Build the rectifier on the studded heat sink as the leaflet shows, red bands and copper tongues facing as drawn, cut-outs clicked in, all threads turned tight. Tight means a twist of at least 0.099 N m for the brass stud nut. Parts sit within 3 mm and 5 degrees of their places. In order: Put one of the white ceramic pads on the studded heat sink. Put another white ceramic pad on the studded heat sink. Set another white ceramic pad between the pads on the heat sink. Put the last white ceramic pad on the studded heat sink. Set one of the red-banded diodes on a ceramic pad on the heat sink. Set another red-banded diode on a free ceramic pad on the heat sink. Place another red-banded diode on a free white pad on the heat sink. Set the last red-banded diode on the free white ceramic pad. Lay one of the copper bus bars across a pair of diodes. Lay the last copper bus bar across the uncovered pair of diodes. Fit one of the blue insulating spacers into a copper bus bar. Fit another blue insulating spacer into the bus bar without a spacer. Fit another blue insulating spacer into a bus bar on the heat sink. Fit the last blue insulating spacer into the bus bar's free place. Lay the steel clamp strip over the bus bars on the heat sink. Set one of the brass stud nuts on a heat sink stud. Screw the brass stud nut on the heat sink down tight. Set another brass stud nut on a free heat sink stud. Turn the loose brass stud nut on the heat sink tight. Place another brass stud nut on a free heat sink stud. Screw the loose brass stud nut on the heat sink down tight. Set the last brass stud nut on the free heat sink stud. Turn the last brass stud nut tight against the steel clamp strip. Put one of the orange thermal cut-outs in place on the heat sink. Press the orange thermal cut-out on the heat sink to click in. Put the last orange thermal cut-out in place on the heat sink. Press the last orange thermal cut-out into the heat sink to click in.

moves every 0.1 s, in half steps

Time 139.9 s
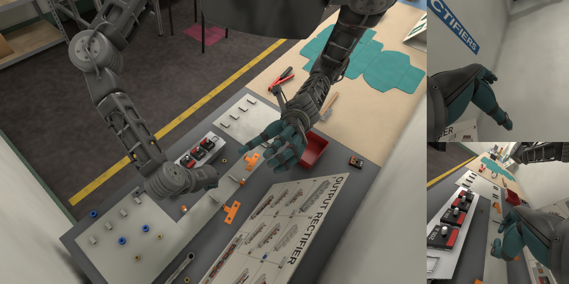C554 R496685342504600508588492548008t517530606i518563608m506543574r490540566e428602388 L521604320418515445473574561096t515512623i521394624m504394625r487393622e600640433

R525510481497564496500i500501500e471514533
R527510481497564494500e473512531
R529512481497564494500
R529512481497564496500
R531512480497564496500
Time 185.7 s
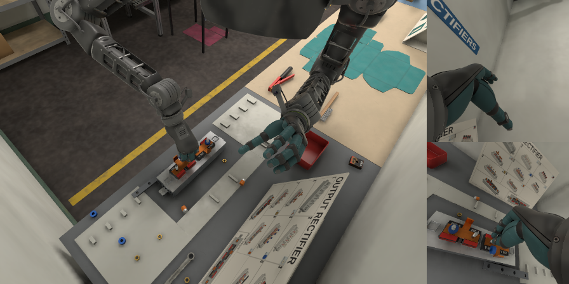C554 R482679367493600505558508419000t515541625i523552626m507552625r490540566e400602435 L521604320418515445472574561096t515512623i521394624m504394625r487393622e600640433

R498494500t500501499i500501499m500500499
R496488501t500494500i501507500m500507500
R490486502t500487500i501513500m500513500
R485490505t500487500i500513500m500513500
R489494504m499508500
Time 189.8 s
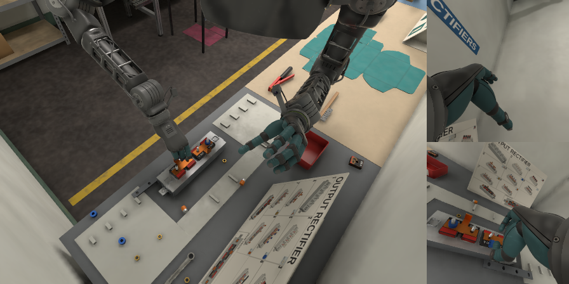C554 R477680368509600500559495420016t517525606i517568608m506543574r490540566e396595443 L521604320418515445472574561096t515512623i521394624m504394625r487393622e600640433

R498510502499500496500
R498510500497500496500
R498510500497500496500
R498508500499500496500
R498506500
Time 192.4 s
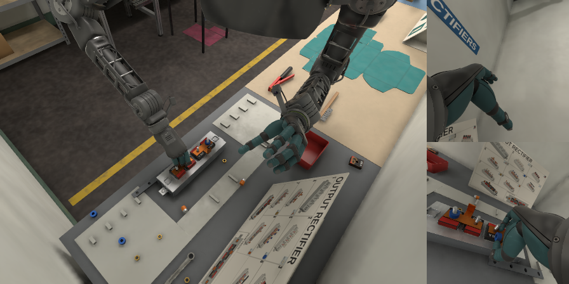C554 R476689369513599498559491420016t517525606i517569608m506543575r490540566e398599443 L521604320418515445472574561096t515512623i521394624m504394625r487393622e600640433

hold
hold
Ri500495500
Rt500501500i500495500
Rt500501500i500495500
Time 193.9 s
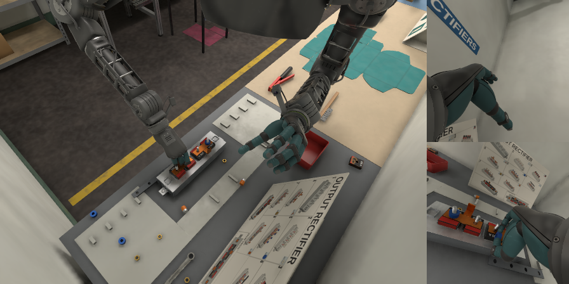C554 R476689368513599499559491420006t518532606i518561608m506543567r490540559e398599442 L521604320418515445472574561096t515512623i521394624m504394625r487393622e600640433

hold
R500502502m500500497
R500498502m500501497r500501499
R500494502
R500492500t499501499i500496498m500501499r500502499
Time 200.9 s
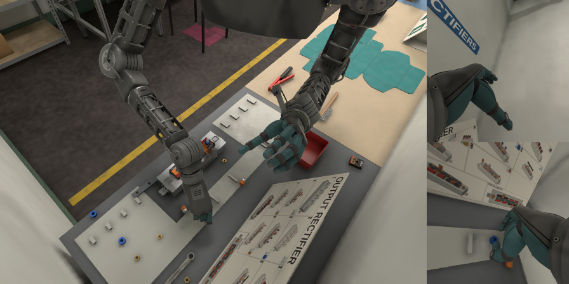C554 R496698326500600500532500405017t517524607i517569608m506544574r490540566e430627416 L521604320418515445472574561096t515512623i521394624m504394625r487393622e600640433

hold
R500500500
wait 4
R500506500
R500514500
R500522502
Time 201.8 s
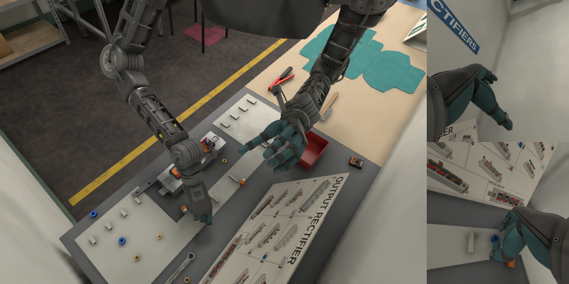C554 R496699326500600500532500405017t517524607i517569608m506544574r490540566e431628416 L521604320418515445472574561096t515512623i521394624m504394625r487393622e600640433

R500524502
R500522502
R500514500
R500508500
hold
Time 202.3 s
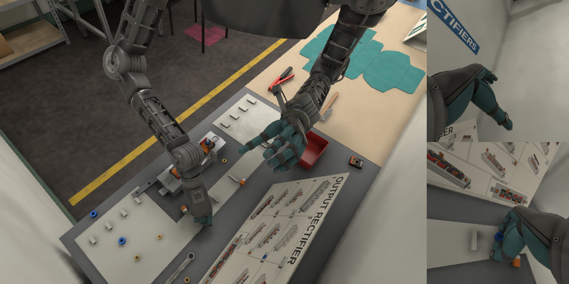C554 R496704326500600500532500405017t517524607i517569608m506544574r490540566e432629416 L521604320418515445472574561096t515512623i521394624m504394625r487393622e600640433

hold
Rt501505500i501495500
hold
Ri500495500
Ri500495500
Rt500502500
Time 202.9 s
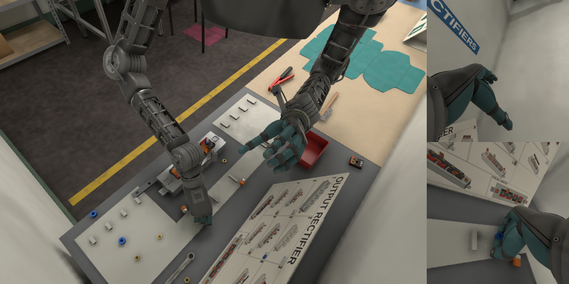C554 R496704327500600500532500405010t518529607i518564607m506544574r490540566e432629417 L521604320418515445472574561096t515512623i521394624m504394625r487393622e600640433

Ri501495501
Rt500499500i500499500
Rt500501499i500498499m500500499r500500499
Rt500504498i500497498m500500497r500500497
hold
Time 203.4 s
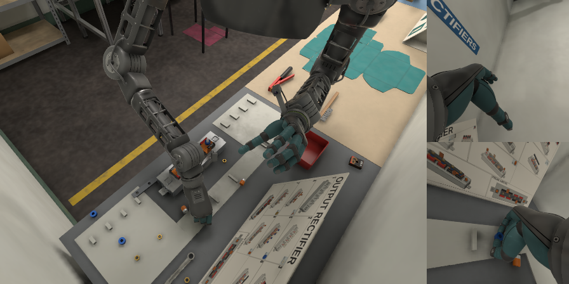C554 R496704327500600500532500405008t518530606i518561607m506544573r490540565e432629417 L521604320418515445472574561096t515512623i521394624m504394625r487393622e600640433

Rt500505498i501495498m500500497r500500497
Rm500500497r500500497
Rm500500497
R500500500m500500497r500500497
R500492500
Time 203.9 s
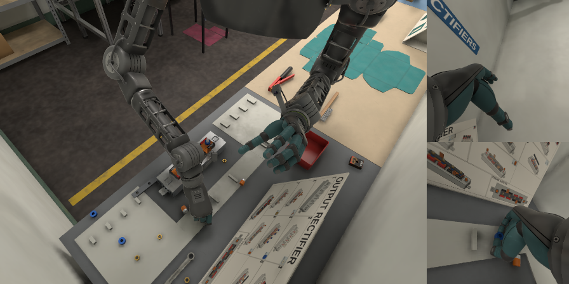C554 R496704327500600500532500405006t518531606i518561608m506544569r490540560e432629417 L521604320418515445472574561096t515512623i521394624m504394625r487393622e600640433

R498482502500496500500t500503499m500500497r500501497
R492470512500490500500
R480464524500482500500
R468458540500470500500i501494497m500500497r500501499e431454512
R460452552500460500500e417438515
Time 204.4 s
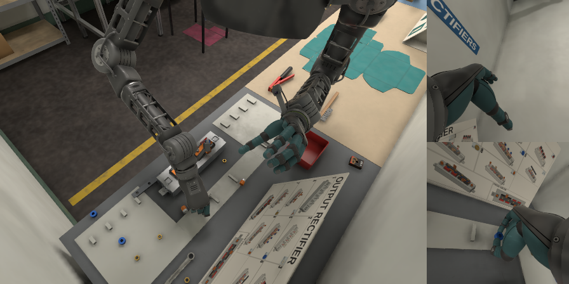C554 R492696332500600500545500411006t518531606i518561608m506544565r490541557e423623419 L521604320418515445473574561096t515512623i521394624m504394625r487393622e600640433

R456446559500452500500
R456444563502446500500m500501499r500501499
R455442565502442500500
R454442563500444500500
R456448561500450498500
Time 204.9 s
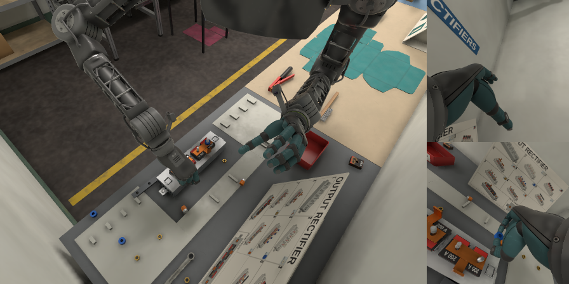C554 R480681348499600499581500442007t518531606i518561608m506545563r490543556e403602424 L521604320418515445472574561096t515512623i521394624m504394625r487393622e600640433

R461460556502456498500
R470488540502466500500
R484516523502478500500
R494524509502488500500
R498518502502494500500
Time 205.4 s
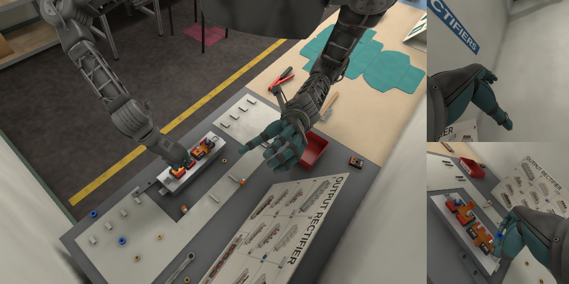C554 R473679358501600500594499465007t518531606i518561608m506545563r490543556e398596429 L521604320418515445472574561096t515512623i521394624m504394625r487393622e600640433

R500514500
R500514500
hold
hold
hold
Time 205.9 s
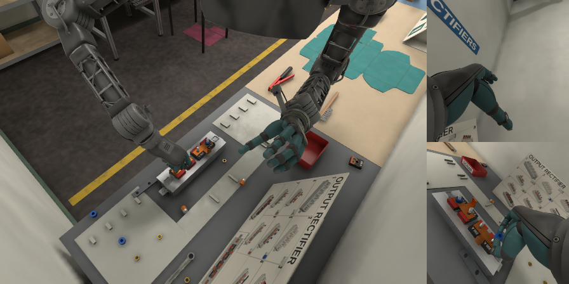C554 R473682358501600500594500466007t518531606i518561608m506545563r490543556e399597428 L521604320418515445472574561096t515512623i521394624m504394625r487393622e600640433

hold
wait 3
R500506500
R500510500
R500512500
R500510500498498500500
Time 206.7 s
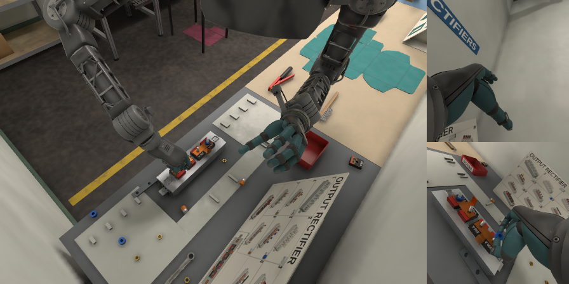C554 R473684358500600500594500466007t518531606i518561608m506545563r490543556e400598428 L521604320418515445472574561096t515512623i521394624m504394625r487393622e600640433

R500514500
R500516500500500500500
R502520500
R500524500
R500520500
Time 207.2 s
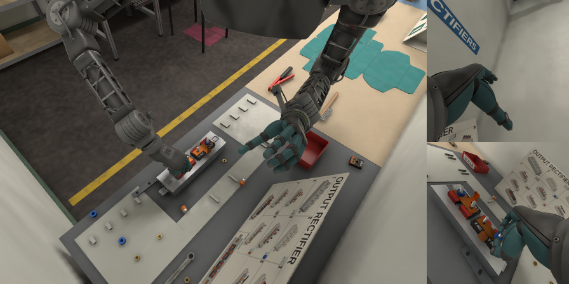C554 R473689358500600500594500467007t518531606i518561608m506545563r490543556e401600427 L521604320418515445472574561096t515512623i521394624m504394625r487393622e600640433

R500514500t499502499i501495497
Rt499501500i500498499
Rt500499500i500501500
Rt500496501i500503500
Rt500494500i499505500
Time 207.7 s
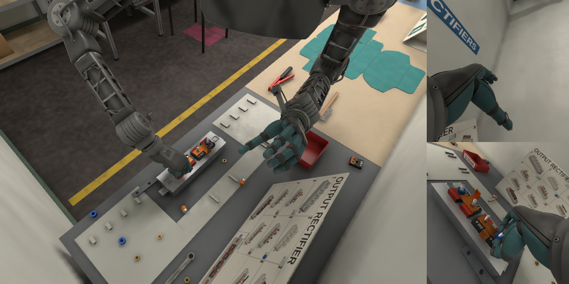C554 R473690358500600500594500467010t518529607i518563608m506545563r490543556e401601427 L521604320418515445472574561096t515512623i521394624m504394625r487393622e600640433

Rt499494501i499506500m500499505r500498504
Rt499497499m500500506r500499505
Rt499500499i500502500m500500506r500499505
Rt500502499m500500506r500499506
Rm500499505r500499505
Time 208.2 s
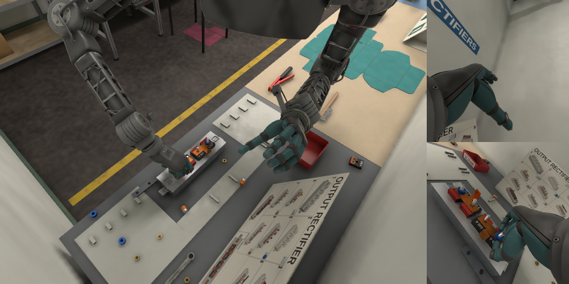C554 R473690358500600500594500467016t517525606i517568608m506544570r490541562e401601427 L521604320418515445472574561096t515512623i521394624m504394625r487393622e600640433

Rm500499504
Rr500500502
Rm500500501
R500498500t500498500i500501500
R500486500
R497474496500504500500
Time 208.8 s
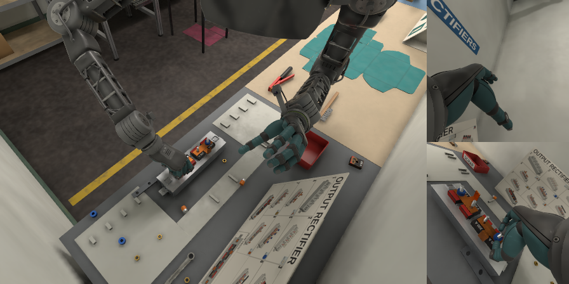C554 R473688358500600500594500466016t517525606i517569608m506544574r490540566e401601427 L521604320418515445472574561096t515512623i521394624m504394625r487393622e600640433

R484472478500510500500
R468480455500520500500e496486491
R452498433500530500500
R443514421500536500500
R440520415500542500500
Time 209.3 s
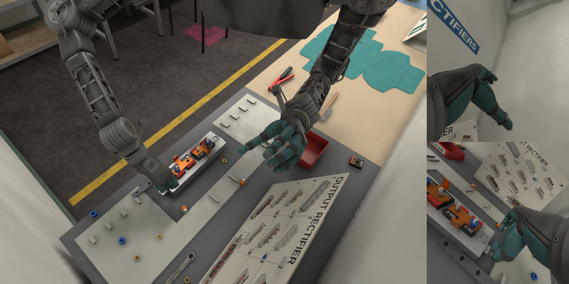C554 R462687342500600500583500444017t517525606i517569608m506544574r490540566e401599425 L521604320418515445472574561096t515512623i521394624m504394625r487393622e600640433

R440520415500546500500
R440520415498546500500
R441520417498546500500
R441520417500546500500e523510459
R440520415500544500500
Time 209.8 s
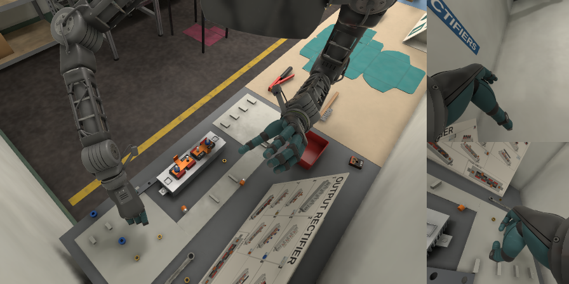C554 R446692319501600501552500415017t517525606i517569608m506544574r490540566e406603416 L521604320418515445472574561096t515512623i521394624m504394625r487393622e600640433

R446518422498536502500
R454516435498530502500
R465512449498522500500
R475510464498514500500
R484510478
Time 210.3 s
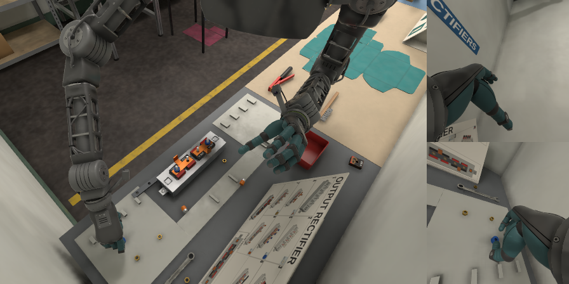C554 R436696305500600500533500406017t517525606i517569608m506544574r490540566e414606407 L521604320418515445472574561096t515512623i521394624m504394625r487393622e600640433

R492508487500504502500
R497510494
R500510498500500500500
R498508502
hold
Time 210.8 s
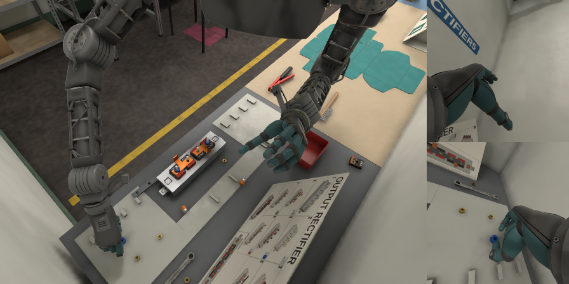C554 R435698304500600500532500405017t517525606i517569608m506544574r490540566e416608405 L521604320418515445472574561096t515512623i521394624m504394625r487393622e600640433

R500500500
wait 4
R502506500
R502512498
R502520500
R502524500
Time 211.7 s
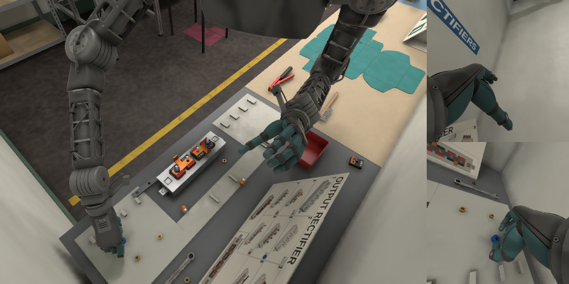C554 R436701304500600500532500405017t517525606i517569608m506544574r490540566e418609404 L521604320418515445472574561096t515512623i521394624m504394625r487393622e600640433

R500522500
R500516500
R500508500
hold
hold
Rt500505500i500495500
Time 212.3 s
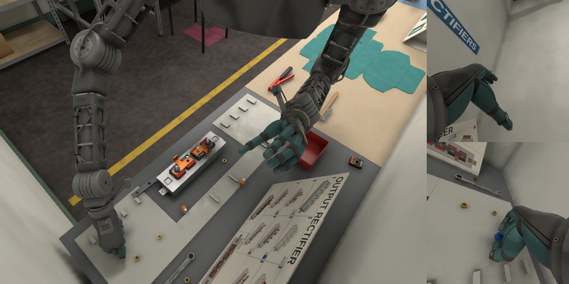C554 R436704304500600500532500405017t517525606i517569608m506544574r490540566e420611403 L521604320418515445472574561096t515512623i521394624m504394625r487393622e600640433

hold
Ri500495500
Ri501495500
Rt500501500i501495500
Rt500497500i501495500
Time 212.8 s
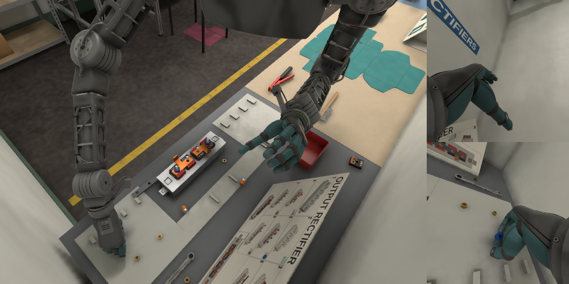C554 R436704304500600500532500405008t517530606i518562608m506544574r490540566e420611403 L521604320418515445472574561096t515512623i521394624m504394625r487393622e600640433

Rt500498500i500499500
Rt500502499i500498499m500500499r500500499
Rt500503499m500500497r500500497
Rt500503499
Ri500497499m500500497r500500497
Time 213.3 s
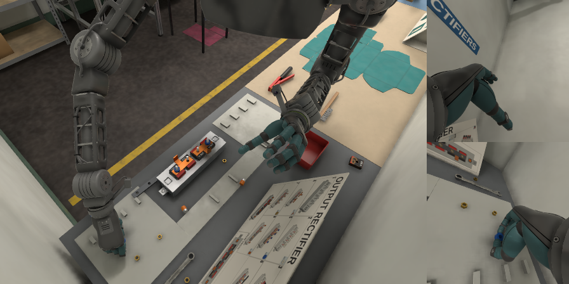C554 R436704304500600500532500405007t517530606i518561608m506544572r490540564e420611403 L521604320418515445472574561096t515512623i521394624m504394625r487393622e600640433

Rm500500497r500501498
Rr500501498
hold
hold
R500490500
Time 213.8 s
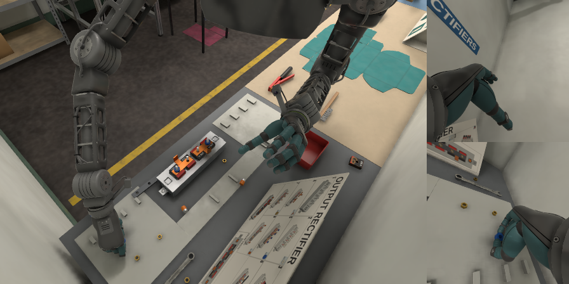C554 R436704304500600500532500405007t517530606i518561608m506544569r490541561e420611403 L521604320418515445472574561096t515512623i521394624m504394625r487393622e600640433

R503480504
R511474516
R524474534500498500500e460480529
R540472556500496500500
R554466574
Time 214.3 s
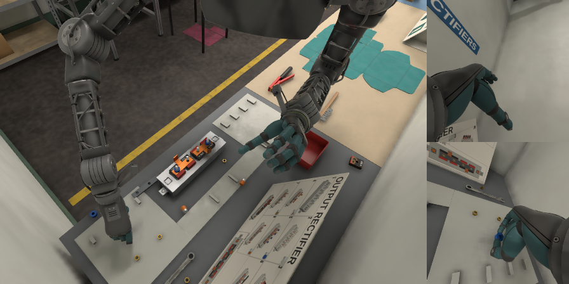C554 R442696313500600500533500406007t517530606i518561608m506544569r490541561e412606410 L521604320418515445472574561096t515512623i521394624m504394625r487393622e600640433

R566462588500496500500t500502499i501496498m500500499r500500499
R572460595502494498500
R574458597502494498500t500503499i501495497m500500498r500500498
R572456597500494500500m500500497r500501498
R574456597500494500500t500504498i501494497r500501497
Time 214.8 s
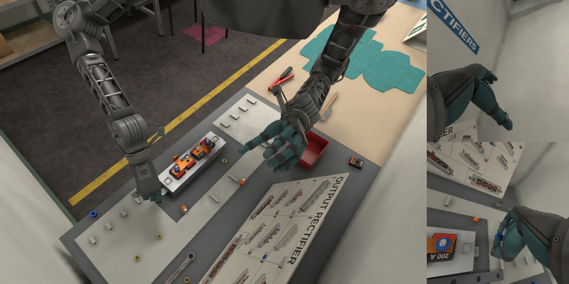C554 R461685338500600499537500407007t518530607i518561608m506544566r490542559e403604428 L521604320418515445473574561096t515512623i521394624m504394625r487393622e600640433

R574458595502494500500m500500497
R574458595502494500500m500501498r500501498e487488541
R572458597500494500500t500503498m500501498e488488537
R572458597500494500500
R570464595502494500500
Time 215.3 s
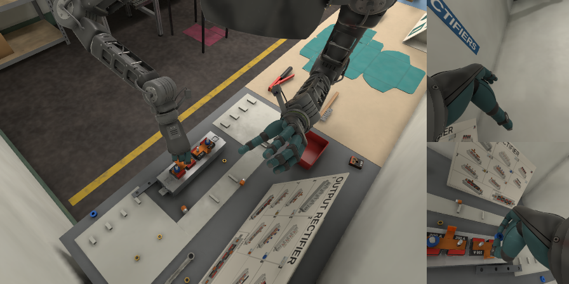C554 R480673364499600499542500409007t518531607i518561609m506545563r490543557e400603440 L521604320418515445473574561096t515512623i521394624m504394625r487393622e600640433

R563484582502494498500
R551510568
R532532543i501495497
R513542518502498500500t499501499i500496498m500500501
R502534502m500500503r500499502
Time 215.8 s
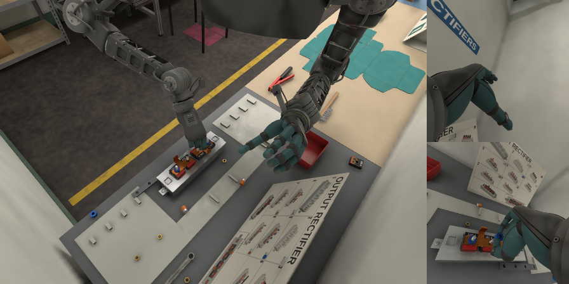C554 R489678377500600500544500410007t518531607i518561608m506545563r490543557e402607445 L521604320418515445472574561096t515512623i521394624m504394625r487393622e600640433

R500522498i501496498r500499503
R498516500m500499503
R500512500
R500506500
hold
